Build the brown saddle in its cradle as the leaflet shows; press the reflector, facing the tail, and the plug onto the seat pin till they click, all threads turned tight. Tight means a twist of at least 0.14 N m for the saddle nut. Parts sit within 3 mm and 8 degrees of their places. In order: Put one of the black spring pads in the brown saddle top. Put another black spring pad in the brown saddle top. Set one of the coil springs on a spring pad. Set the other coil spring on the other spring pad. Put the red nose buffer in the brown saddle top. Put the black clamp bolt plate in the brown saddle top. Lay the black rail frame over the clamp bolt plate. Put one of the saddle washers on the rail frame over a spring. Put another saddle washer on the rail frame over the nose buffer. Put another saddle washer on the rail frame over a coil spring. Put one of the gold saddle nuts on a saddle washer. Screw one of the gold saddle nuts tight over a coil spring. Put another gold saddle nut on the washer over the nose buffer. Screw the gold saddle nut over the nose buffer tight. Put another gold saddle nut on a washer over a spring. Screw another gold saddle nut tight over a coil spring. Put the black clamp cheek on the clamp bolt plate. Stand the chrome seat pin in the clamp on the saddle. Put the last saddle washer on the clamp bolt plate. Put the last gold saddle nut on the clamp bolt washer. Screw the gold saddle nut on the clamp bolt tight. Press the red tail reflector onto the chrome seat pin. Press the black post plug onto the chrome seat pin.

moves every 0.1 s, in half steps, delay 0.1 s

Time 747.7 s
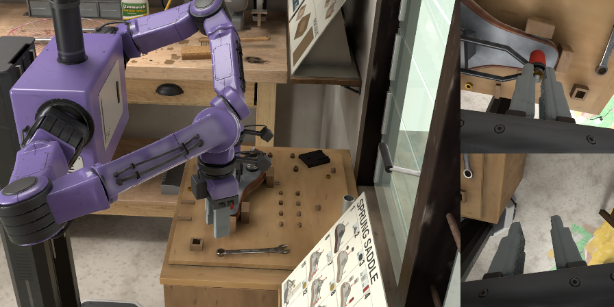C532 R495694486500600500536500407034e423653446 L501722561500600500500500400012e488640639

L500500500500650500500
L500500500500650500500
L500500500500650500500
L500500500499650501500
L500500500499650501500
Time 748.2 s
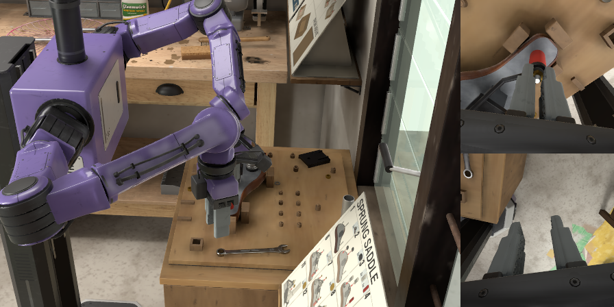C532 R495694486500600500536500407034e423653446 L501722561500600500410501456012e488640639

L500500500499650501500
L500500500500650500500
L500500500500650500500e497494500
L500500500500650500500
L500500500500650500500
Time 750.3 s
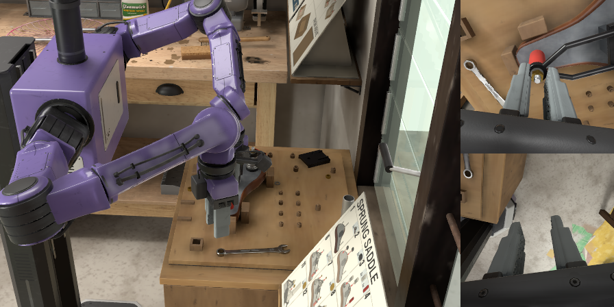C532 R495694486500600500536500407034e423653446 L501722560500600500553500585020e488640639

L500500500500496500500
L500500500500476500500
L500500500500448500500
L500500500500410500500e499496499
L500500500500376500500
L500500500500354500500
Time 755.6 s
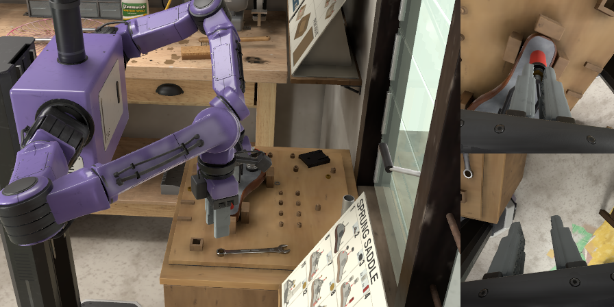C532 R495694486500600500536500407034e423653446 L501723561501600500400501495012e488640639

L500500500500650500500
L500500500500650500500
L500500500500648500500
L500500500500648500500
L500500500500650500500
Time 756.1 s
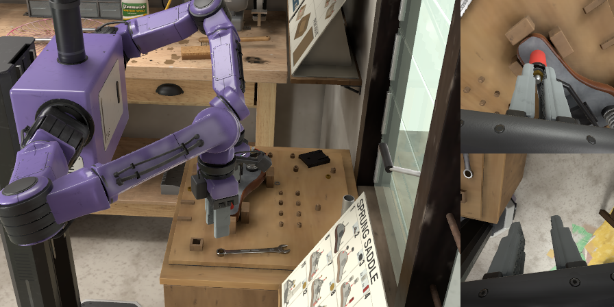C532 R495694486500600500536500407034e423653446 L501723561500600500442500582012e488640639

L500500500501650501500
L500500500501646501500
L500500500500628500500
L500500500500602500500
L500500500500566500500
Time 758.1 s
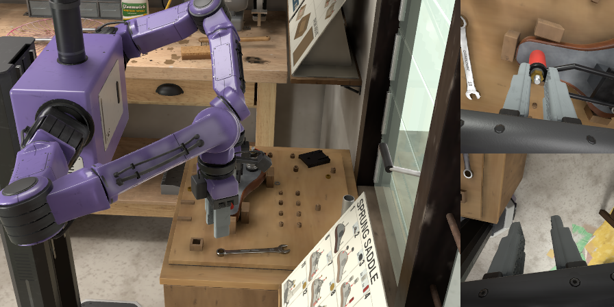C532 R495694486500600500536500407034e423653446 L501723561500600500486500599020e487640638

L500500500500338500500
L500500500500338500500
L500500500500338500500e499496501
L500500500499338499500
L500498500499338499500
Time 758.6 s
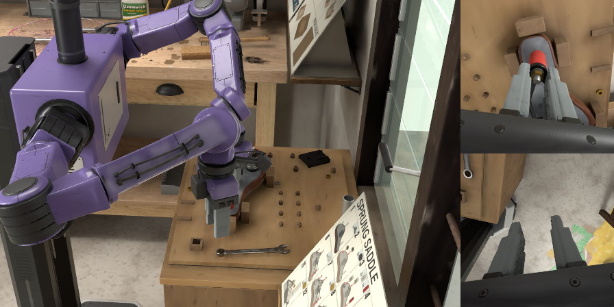C532 R495694486500600500536500407034e423653446 L501723561500600500406500534020e488640639

L499500501500336500500
L500500500500336500500
L500500500500336500500
L500500500500338500500
L500498500500338500500
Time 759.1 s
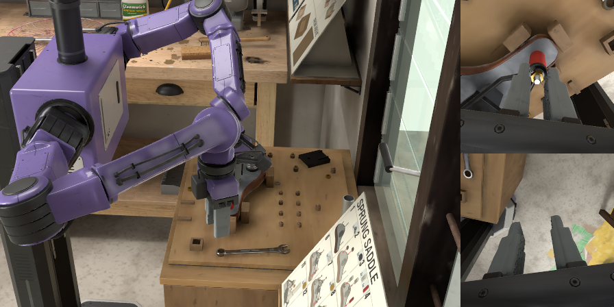C532 R495694486500600500536500407034e423653446 L501723560500600500427500432020e488640639

L500500500500338500500
L501500501500338500500e499498499
L501500501500338500500
L500500500500338500500
L500498500500338500500
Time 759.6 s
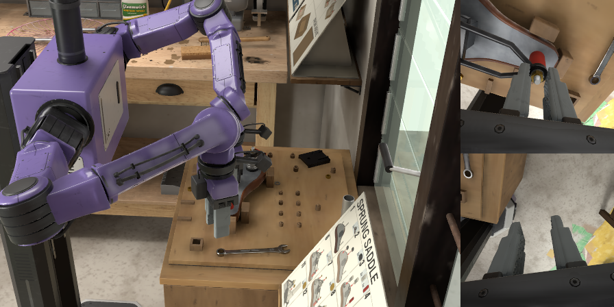C532 R495694486500600500536500407034e423653446 L501723561500600500527500404020e488641639

L499500501500338500500
L499500501500342500500
L499500501501362501500
L500500500501390501500
L500500500500428500500
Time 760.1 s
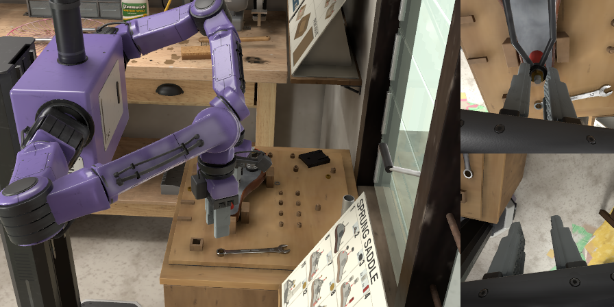C532 R495694486500600500536500407034e423653446 L501723561500600500596500473020e488641639

L500500500500462500480
hold
hold
hold
hold
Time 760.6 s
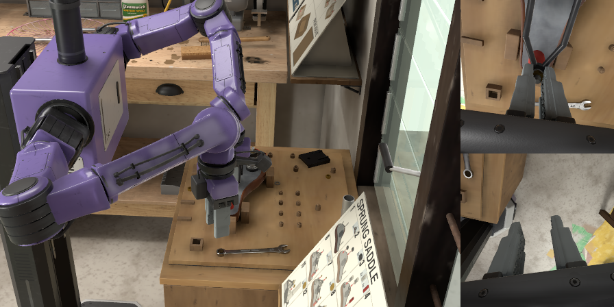C532 R495694486500600500536500407034e423653446 L501723561500600500600500497012e488642639

hold
L500500500500524500500
L500500500500552500500
L500500500500592500500
L500500500500624500500
L500500500500646500500
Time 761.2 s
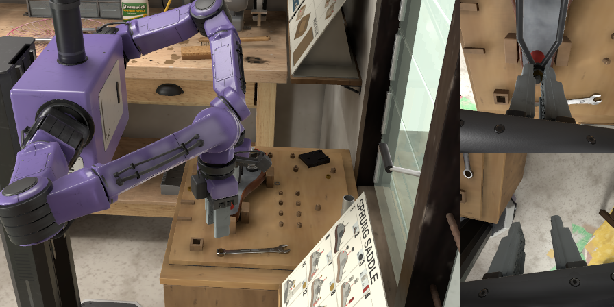C532 R495694486500600500536500407034e423653446 L501723561500600500597500475012e488642639

L500500500500656500500
L500500500500660500500
L500500500500662500500e499494499
L500500500500662500500
L500500500499662501500
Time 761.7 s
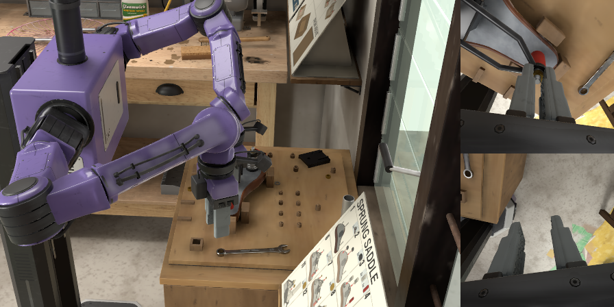C532 R495694486500600500536500407034e423653446 L501723561500600501530501404012e488641639

L500500500499662501500
L500500500499664501500
L500500500500664500500
L500500500500662500500
L500500500500662500500
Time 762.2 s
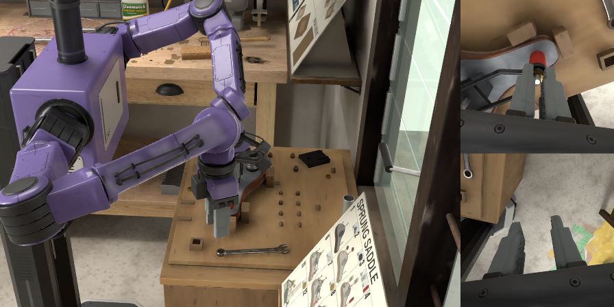C532 R495694486500600500536500407034e423653446 L501723561500600500429500430012e488641639

L500500500499662501500
L500500500499662501500
L500500500500662500500e497494500
L500500500500662500500
L500500500500662500500
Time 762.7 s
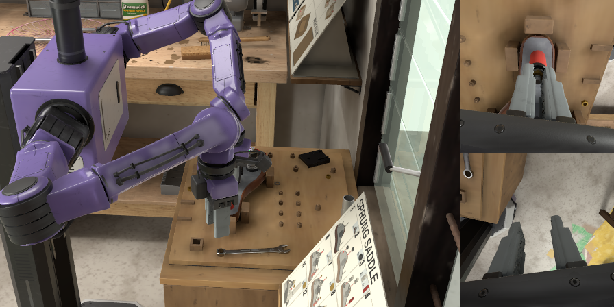C532 R495694486500600500536500407034e423653446 L501723561500600500405500531012e488640639

L500500500500662500500
L500500500500662500500
L500500500500662500500
L500500500500658500500
L500500500500638500500
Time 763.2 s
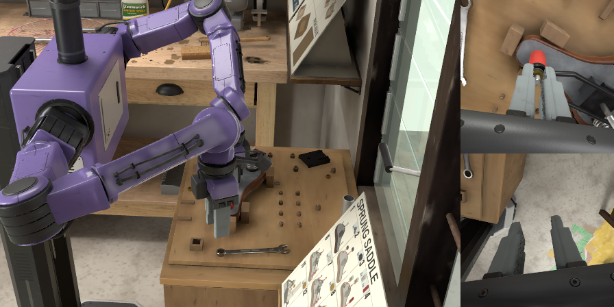C532 R495694486500600500536500407034e423653446 L501723561500600500483500599012e488640639

L500500500500612500500
L500500500500572500500
hold
L500500500500516500500
hold
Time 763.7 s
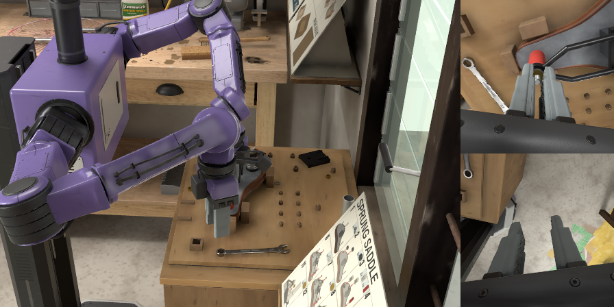C532 R495694486500600500536500407034e423653446 L501723561500600500551500586012e488640639

hold
hold
L500500500500500500510
L500500500500500500508
hold
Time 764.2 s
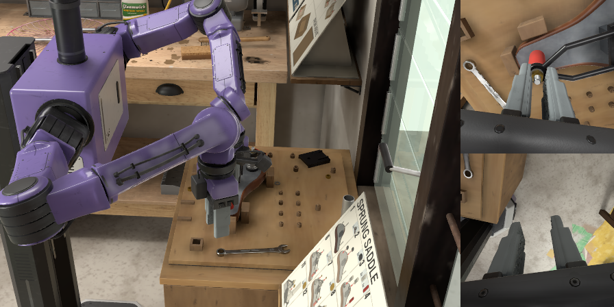C532 R495694486500600500536500407034e423653446 L501723561500600500553500585022e488640639

hold
L499500501500496500500
L499500501500478500500
L500500500500454500500
L500500500500418500500e499494499
L500500500500388500500
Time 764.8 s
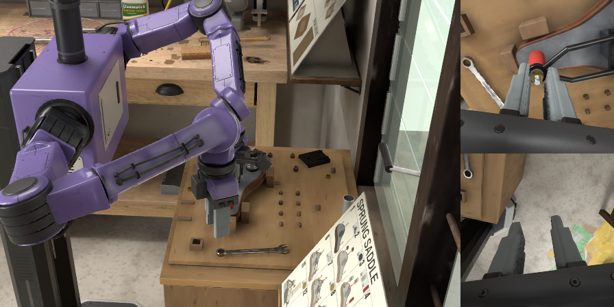C532 R495694486500600500536500407034e423653446 L501723561500600500545500589020e488640639

L500498500500368500500
L500500500500360500500
L500500500500356500500
L500500500500354500500
L500500500500354500500
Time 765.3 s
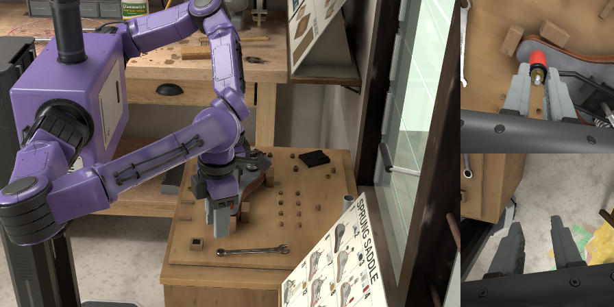C532 R495694486500600500536500407034e423653446 L501723560500600500464500593020e488640638

L500498500500354500500
L499498501500354500500
L499498501500354500500e499498501
L500500500500354500500
L501500501500354500500
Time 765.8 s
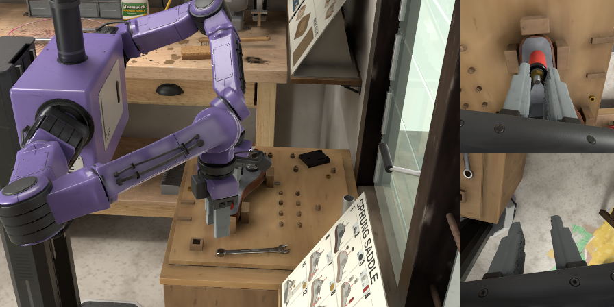C532 R495694486500600500536500407034e423653446 L501723561500600500403500522020e488640639

L500500500500354500500
L500500500500358500500
L500500500500376500500
L500498500500400500500
L500498500500436500500
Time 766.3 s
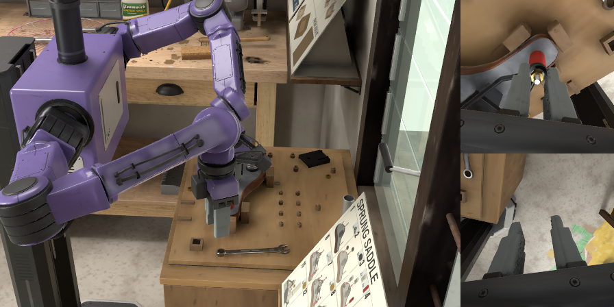C532 R495694486500600500536500407034e423653446 L501723561500600500426500433020e488641639

L500500500500466500480
hold
hold
hold
hold
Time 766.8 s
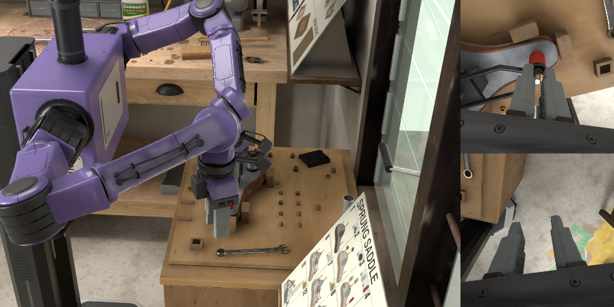C532 R495694486500600500536500407034e423653446 L501723560500600500447500415012e488641639

hold
L500500500500518500500
L500500500500536500500
L500500500500566500500
L500500500500588500500
L500500500500604500500
L500500500500608500500e497492497
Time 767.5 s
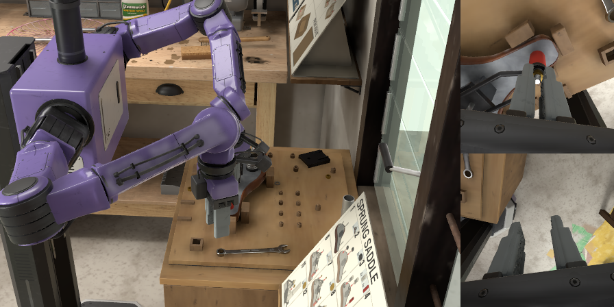C532 R495694486500600500536500407034e423653446 L501723560500600500426500433012e488641639

L500500500500596500500
L500500500500580500500
L500500500500564500500
L500500500500556500500
L500500500500554500500
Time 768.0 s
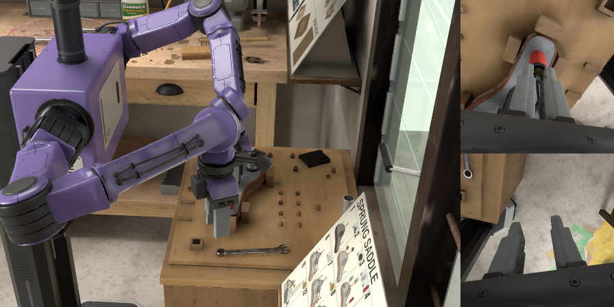C532 R495694486500600500536500407034e423653446 L501723560500600500401500488012e488640638

L500500500500552500500
L500500500500552500500
L500500500500552500500
L500500500500552500500
L500500500500552500500
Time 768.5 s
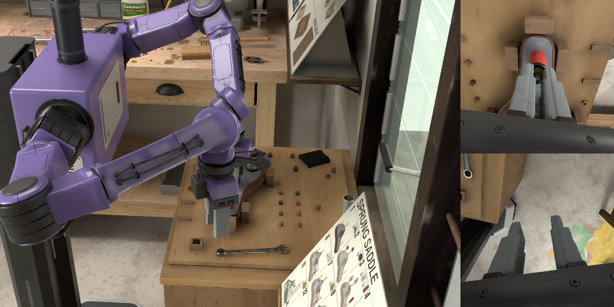C532 R495694486500600500536500407034e423653446 L501723560500600500403500523012e488640638

L500500500500552500500
L500500500500550500500
L500500500500542500500
L500500500500532500500
L500500500500524500500
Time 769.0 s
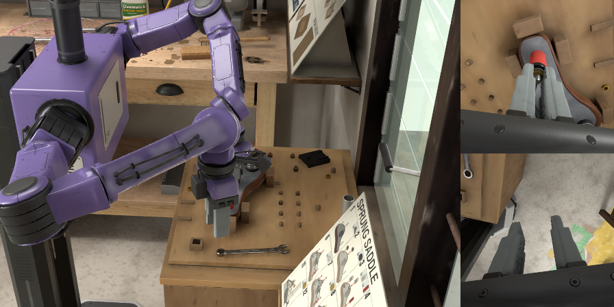C532 R495694486500600500536500407034e423653446 L501723560500600500416500554012e488640638

L500500500500520500500
L500500500500496500500
hold
hold
hold
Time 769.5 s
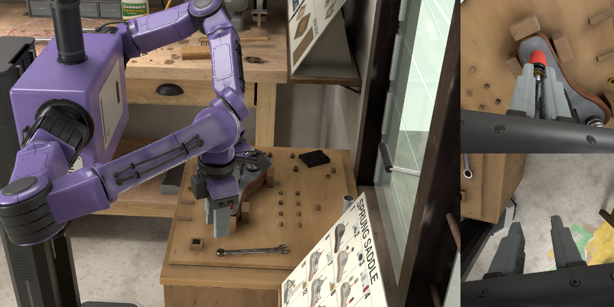C532 R495694486500600500536500407034e423653446 L501723560500600500420500560012e488640638

hold
L500500500500498500510
L500500500500498500508
hold
hold
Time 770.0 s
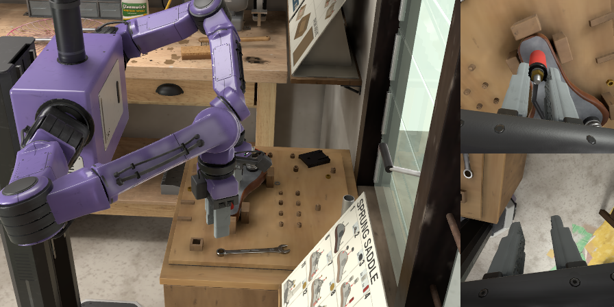C532 R495694486500600500536500407034e423653446 L501723560500600500419500558021e488640638

hold
hold
L499472501
L494446506500502500507
L477436528500506500500
L453450555500510500506
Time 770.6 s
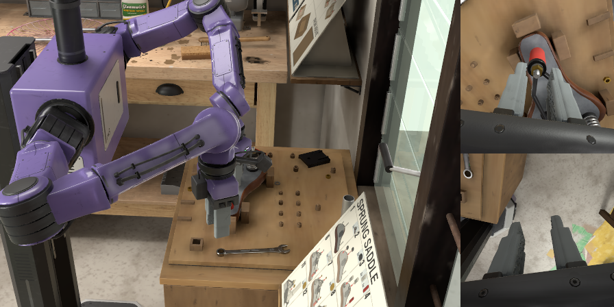C532 R495694486500600500536500407034e423653446 L501718561500600500419500558027e487638639

L433482583500514500500
L421512597500518500500
L420542601501518501500
L420562599501518501500
L423576593501516501500
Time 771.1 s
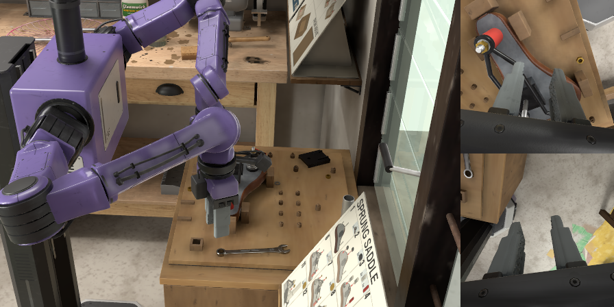C532 R495694486500600500536500407034e423653446 L488718577501600500425501566033e484634654

L427582586500516503503
L437576574500514503500
L448564558501512501500
L467542537
L481522518500504500500
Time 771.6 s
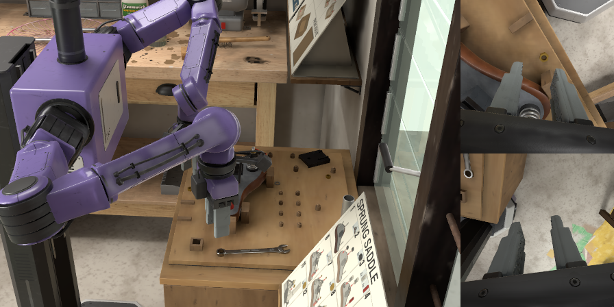C532 R495694486500600500536500407034e423653446 L476732592500600500432500573036e482638666

L493508507
hold
hold
hold
hold
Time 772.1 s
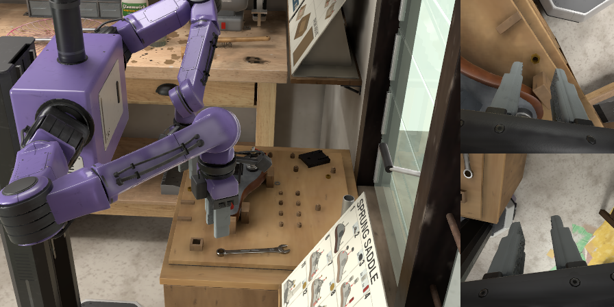C532 R495694486500600500536500407034e423653446 L474734593500600500432500574036e482639667

hold
L501520499500500500492
L503542497500502500489
L503558497
L503560497
L503548497500502500500
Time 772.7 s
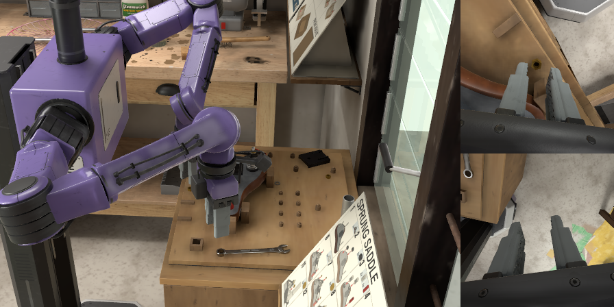C532 R495694486500600500536500407034e423653446 L474740593500600500433500574025e484641665

L501536499
L500524500
L500516500
hold
L500504500
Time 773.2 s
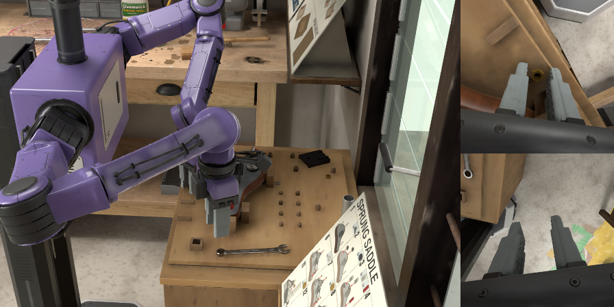C532 R495694486500600500536500407034e423653446 L475746593500600500433500575025e486645662

hold
L500500500500500500483
L500500500
hold
hold
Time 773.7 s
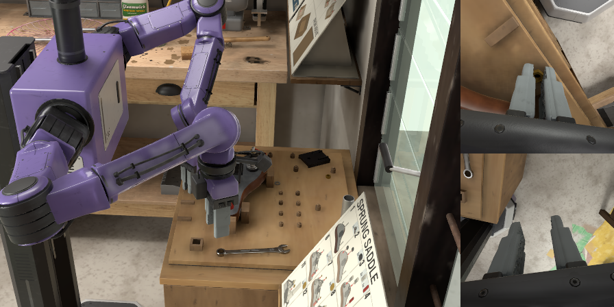C532 R495694486500600500536500407034e423653446 L475746593500600500433500575012e486646662

hold
L500500500501500499496
hold
hold
L500500500500500500500
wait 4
L500478500
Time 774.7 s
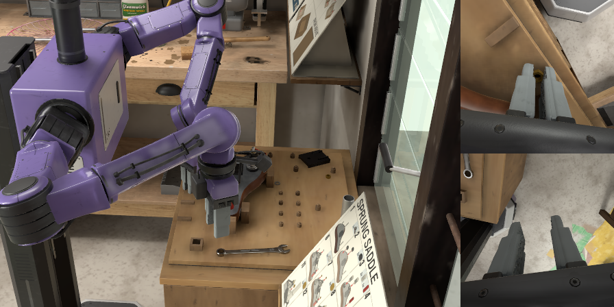C532 R495694486500600500536500407034e423653446 L475746593500600500433500575013e486646662

L500452500
L500418500
L501394504
L514378514
L532376528
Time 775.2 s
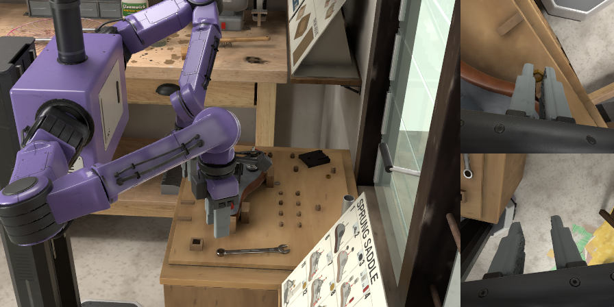C532 R495694486500600500536500407034e423653446 L475734593501600500433500575013e483640665

L555388547
L574406560
L576428563
L568446557501498501500
L546468539
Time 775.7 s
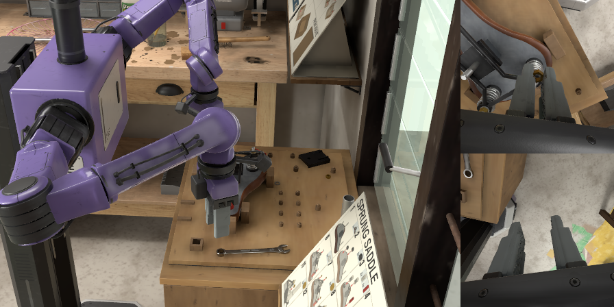C532 R495694486500600500536500407034e423653446 L486715602500600500434500575013e472633679

hold
hold
L503498503
hold
hold
L500516500
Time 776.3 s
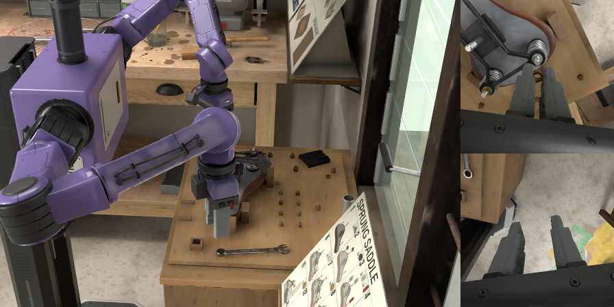C532 R495694486500600500536500407034e423653446 L491712606500600501433499574013e468632682

L500530500
L500538500
L500536500499502499500
L500532500
L497528500
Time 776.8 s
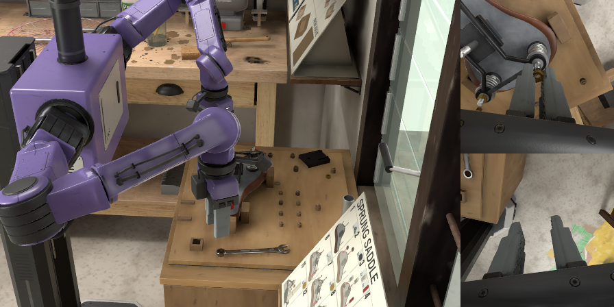C532 R495694486500600500536500407034e423653446 L491717606500600501433500574013e470634682

L500522500
L500518500
L500514500
L500512500
hold
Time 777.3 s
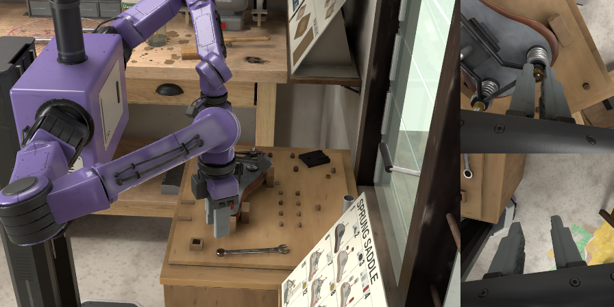C532 R495694486500600500536500407034e423653446 L491721605500600500434500575013e471635681

hold
hold
L500500500500522500500
L500502500500548500500
L500502500500586500500
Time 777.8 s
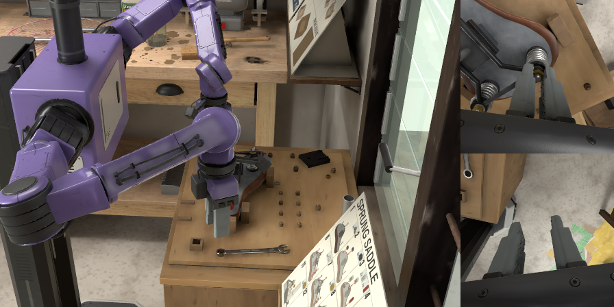C532 R495694486500600500536500407034e423653446 L491722606500600500437500578013e472636681

L500502500500616500500
L500502500500638500500
L500502500500644500500
L500502500500628500500
L499502501500604500500
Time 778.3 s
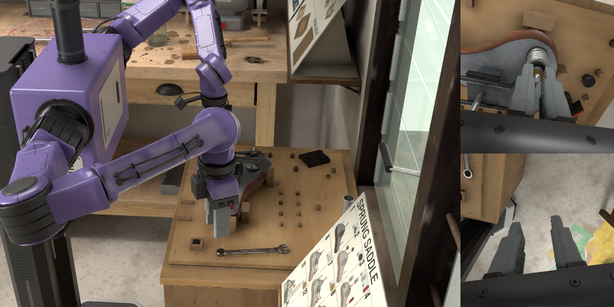C532 R495694486500600500536500407034e423653446 L491722605500600500512500599013e471634680

L499502501500566500500
L499502501500536500500
hold
hold
hold
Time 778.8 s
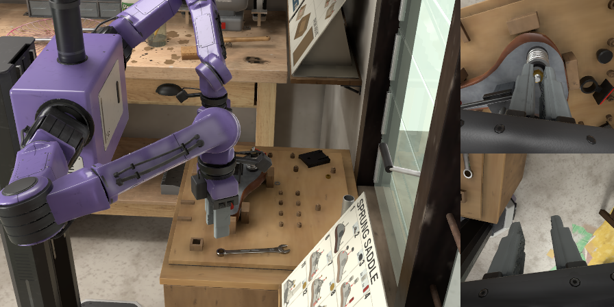C532 R495694486500600500536500407034e423653446 L491722605500600500548500588013e471634680

hold
L499502501500498500510
L499502501500498500508
hold
L500500500500500500500
L500498500500496500500
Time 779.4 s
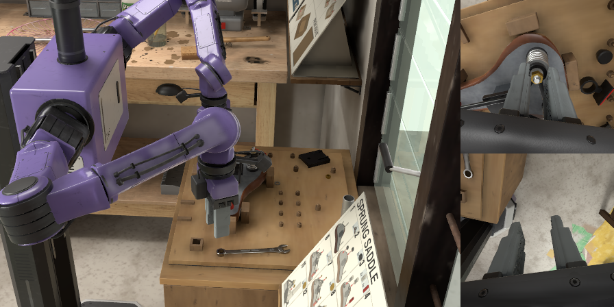C532 R495694486500600500536500407034e423653446 L490722606500600500548500588021e471634680

L500498500500476500500
L500500500500448500500
L500500500500408500500
L500500500500376500500
L503500500500354500500
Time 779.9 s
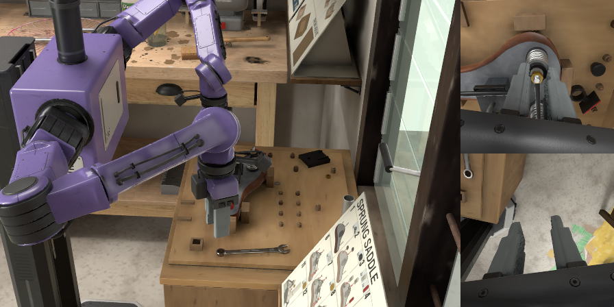C532 R495694486500600500536500407034e423653446 L491722606500600500520500598021e471634680

L501500501500344500500
L501500501500340500500
L500500500500338500500
L500500500500338500500
L500498500500338500500
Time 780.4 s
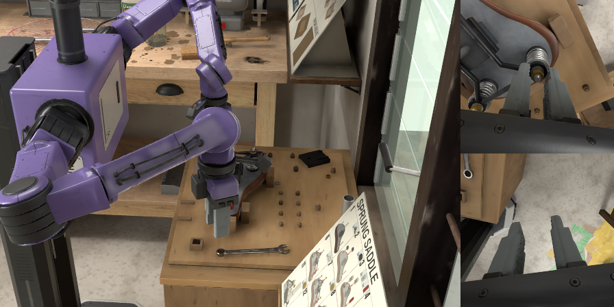C532 R495694486500600500536500407034e423653446 L491722606500600500425500566021e472636681

L500498500500338500500
L499500501499338499500
L499500501499338499500
L499500501500338500500
L500500500500338500500
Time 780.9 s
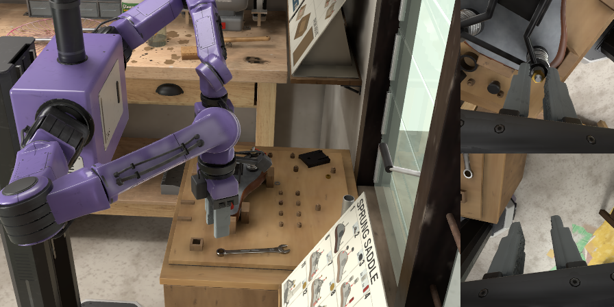C532 R495694486500600500536500407034e423653446 L491722606500600500403500474021e472638682

L500500500500338500500
L500500500500336500500
L500498500500336500500
L500500500500338500500
L500500500500338500500
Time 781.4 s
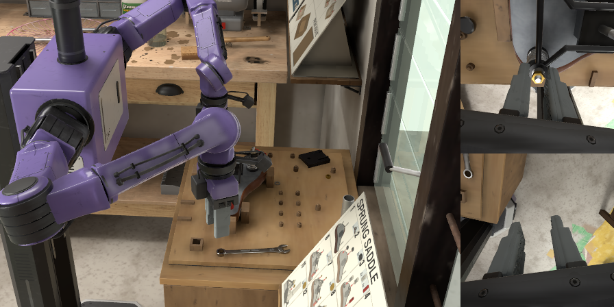C532 R495694486500600500536500407034e423653446 L491722606500600500489500401021e472640683

L500500500500338500500
L500500500500338500500
L497500500500338500500
L499500499500342500500
L500500500500362500500
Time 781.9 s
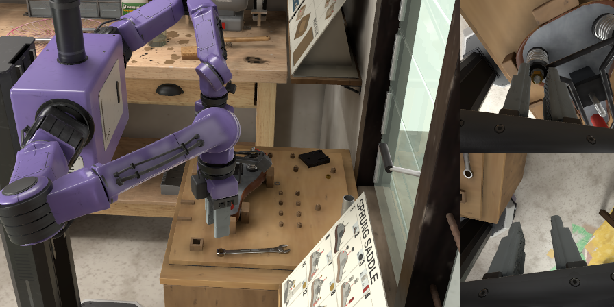C532 R495694486500600500536500407034e423653446 L491722606500600500583500444021e473643684

L500500500500388500500
L500500500500428500500
L500500500500462500480
hold
hold
